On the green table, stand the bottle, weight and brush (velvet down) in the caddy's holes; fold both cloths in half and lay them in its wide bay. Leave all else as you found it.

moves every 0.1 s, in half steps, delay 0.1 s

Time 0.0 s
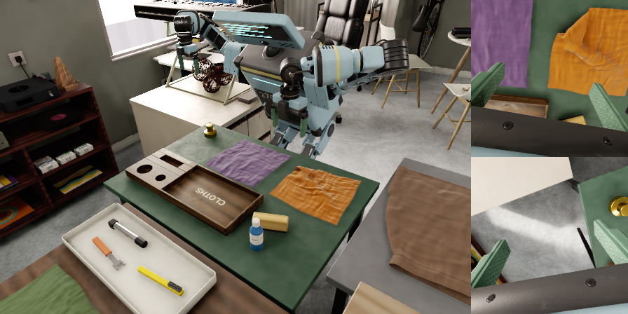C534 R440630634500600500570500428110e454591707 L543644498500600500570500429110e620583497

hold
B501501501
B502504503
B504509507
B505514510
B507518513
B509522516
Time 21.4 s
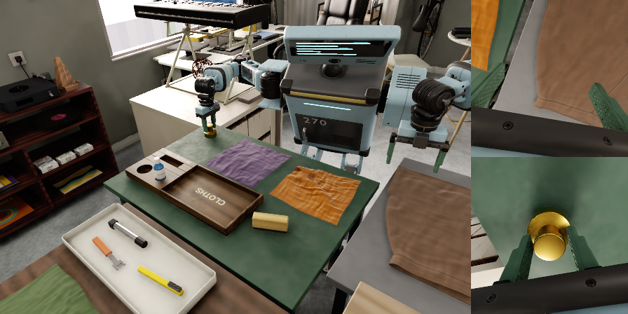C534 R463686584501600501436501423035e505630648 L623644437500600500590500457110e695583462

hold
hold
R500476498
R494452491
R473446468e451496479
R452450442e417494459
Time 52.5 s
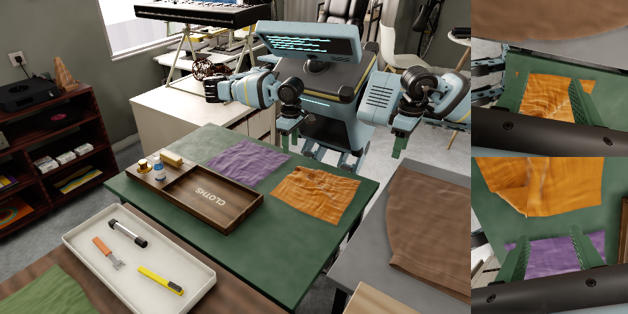C534 R543658490500600499439500420052e480615535 L619639448500600501435500424051e686620450

L509494495
L510494497e508492511
L510492497
L510492497
L510494497
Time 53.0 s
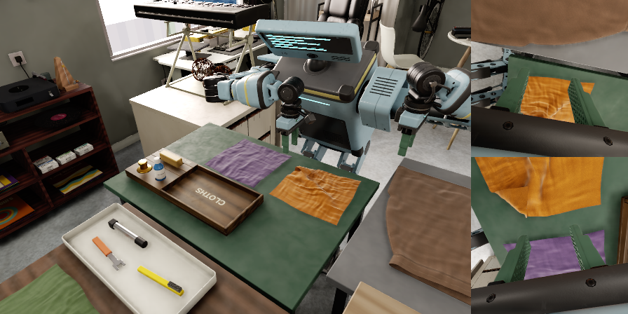C534 R543658490500600499439500420052e480615535 L621637448500600500435500424051e689618453

L510494497
L510494497e512480518
L508492498e512478518
L510488497e512478518
L511488496500498500500e514482517
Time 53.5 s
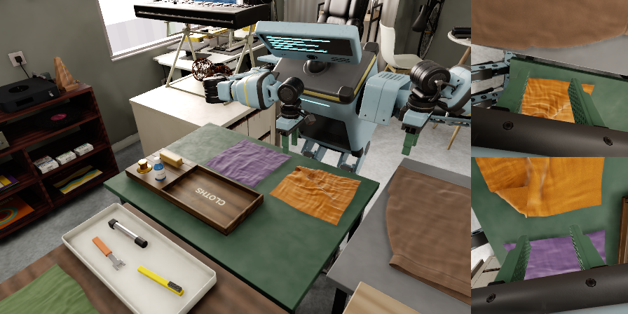C534 R542658490500600499439500420052e480615535 L623635447500600500435500424051e691615456

L511494496e512490514
L510496497e508492511
L510494497e507498508
L510492497e508500507
L510494497e506498506
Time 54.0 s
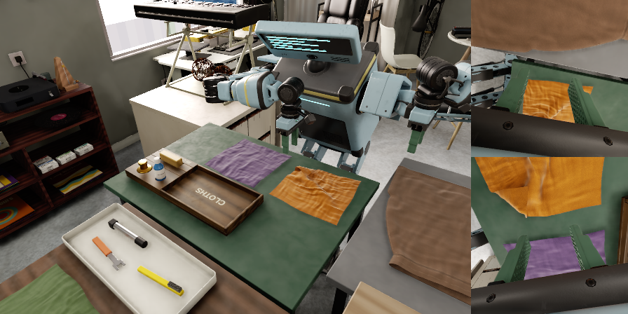C534 R542658490500600499439500420052e480615535 L626633446500600500435500424051e693613459

L510496497e506500506
L509510495e507512505
L510526492e514512513
L510534492e523494529
L510536492e527476540
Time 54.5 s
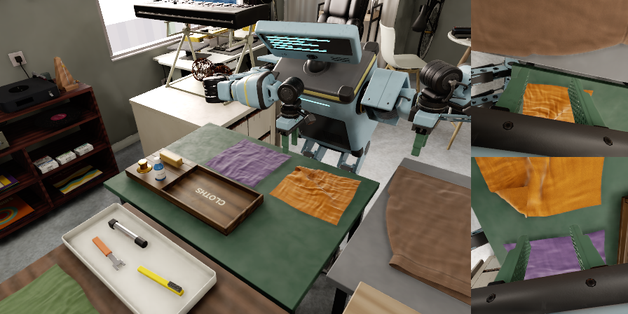C534 R542658490500600499439500420052e480615535 L629637444500600500435500424051e697614463

L510536492e523468542
L510556490e521462546
L510584485e518470540
L507600484
L504604486
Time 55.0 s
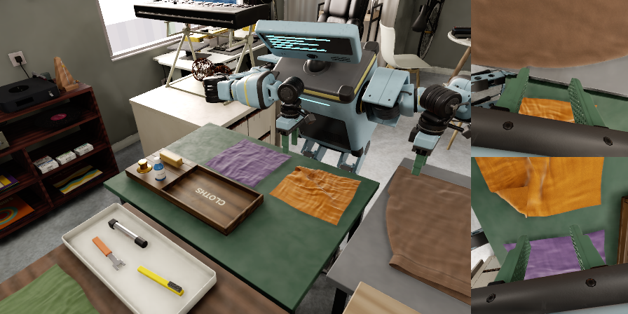C534 R542658490500600499439500420052e480615535 L631657441500600501435501424051e701606472

L479588500
R500500500500500500482 L447568515
R500512500 L421550530
R504530500500502500500 L410534536
R508548502500504500500 L407528538500498500500
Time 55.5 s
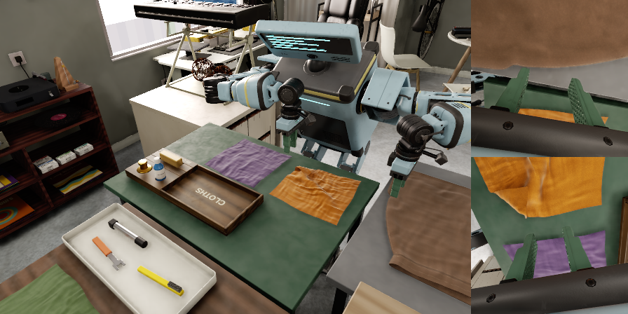C534 R543661490500600499439500421034e480617535 L616674446500600500435501424051e692622456

R510562501500504500500 L408528539e401626415
R511568503500504500500 L408528539e391600430
R511564503498504501500 L413524536e392570445
R508552502498504501500 L430520530e411538462
R507536501500504500500 L450514521501500502500e442512477
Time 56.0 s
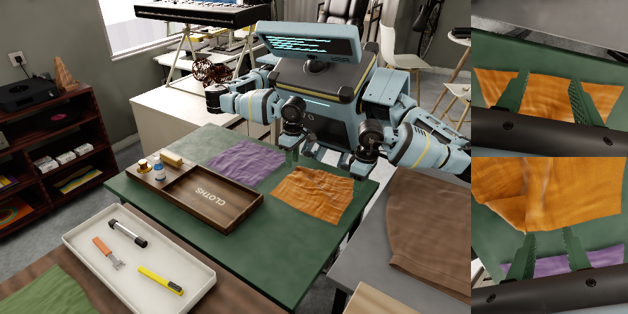C534 R545678491499600499436499423034e480626533 L592681456501600500435500424051e665646438

R504520500 L473508513e471502489
R503506501
L498500501
R500500500 L500500500
hold
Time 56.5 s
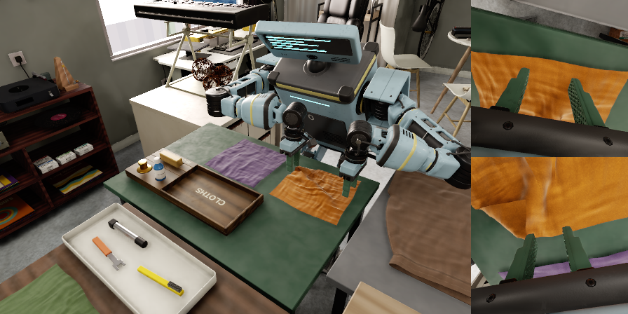C534 R546681491499600499435499424034e481627533 L589682458500600500435500424051e661647437

hold
L502500499
L504500498
L507500496
L507502496
hold
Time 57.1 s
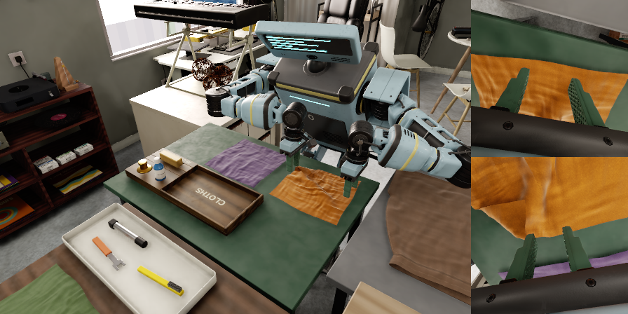C534 R546681491499600499435499424034e481627533 L590682457500600500435500424051e663646437

L500500500
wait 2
R496514502
R496528505500502500500
R496538505
R498542501500502500500
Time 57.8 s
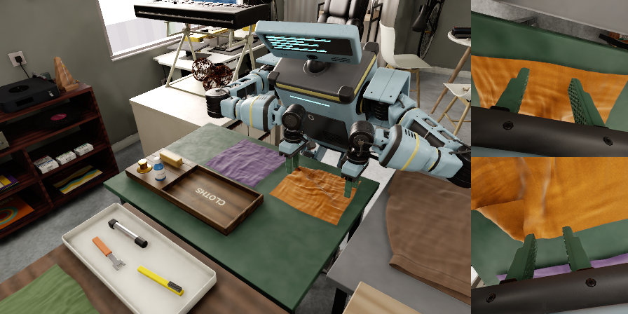C534 R545685492499600499435499424034e480630533 L590682457500600501435500424051e663646437

R500536500
R501526502 L498502501
R502514504 L489508504
R506506506500500500518 L481518506499502498500
R506502506 L487534505
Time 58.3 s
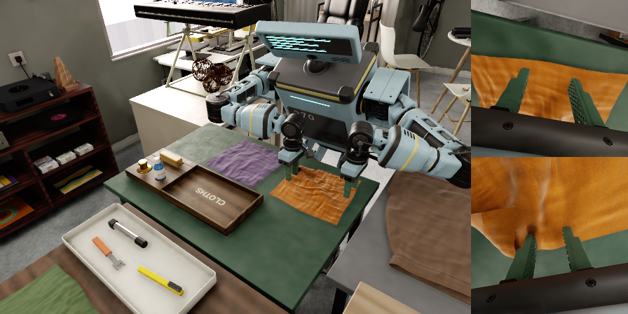C534 R546692492499600499434499425034e480634533 L588683458500600500435500424051e660648437

R506502506 L496544500
R505504504 L500540500
R503508501 L500530500
R500506500 L500516500
hold
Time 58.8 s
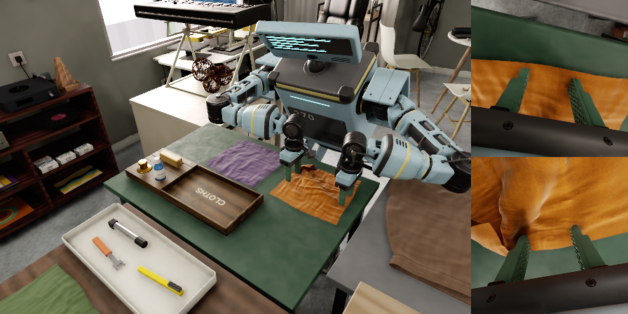C534 R547693493499600499434499425052e481635533 L587693458500600500434500424051e660652438

hold
hold
L500504500
R500504500
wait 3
R500506500 L500506500
hold
hold
R498506501500500500490 L500504500500500500490
R497506504500500500490 L498506501500500500490
R495506503500500500490 L496506502500500500490
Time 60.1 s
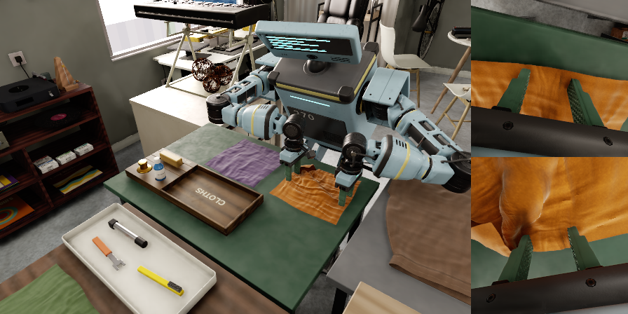C534 R547693494499600499434498425042e480635533 L587693458500600500434500425042e660652438

R493506504500500500490 L493506504500500500490
R493506504500500500490 L493504504501500502490
R495506503501500502490 L495504503501500502490
R496506502501500502490 L496504502500500500490
R498506501500500500490 L498504501500500500490
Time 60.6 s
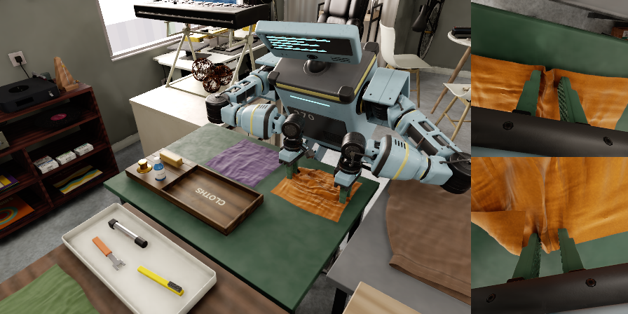C534 R546693494499600499434498425020e480635534 L586693459500600499434500424021e659652438

R497506499500500500490 L498504501501500502490
R497506499500500500493 L498504501501500502493
R496506497500500500494 L497504499500500500494
hold
hold
